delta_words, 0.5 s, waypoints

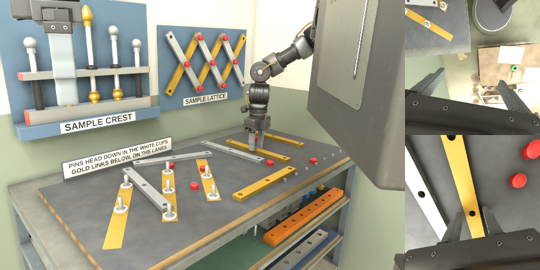R 214 390 1107, 0 100 0, 72 0 69, 42. L -169 56 375, 0 100 0, 41 0 -91, 110. Camera 433, 0 30 95, 100 -1 0

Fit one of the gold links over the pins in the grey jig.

R down 8 tipaway 0 close 40 L right 1 up 1 near 1
